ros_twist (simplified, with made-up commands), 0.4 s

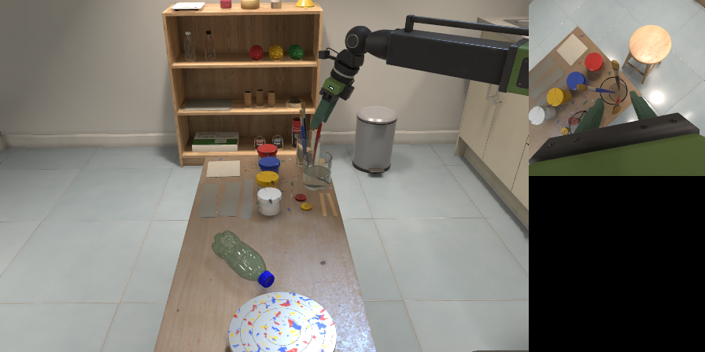R 710 -544 149, 34 -14 -93, -49 -87 -4, 57. Camera 860 658 644, 1 -87 -49, -100 0 -1

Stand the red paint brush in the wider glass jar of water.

twist: {linear: {x: 0.002, y: -0.001, z: -0.024}, angular: {x: -0.01, y: -0.02, z: 0.00}}
gripper: {position: 0.057}
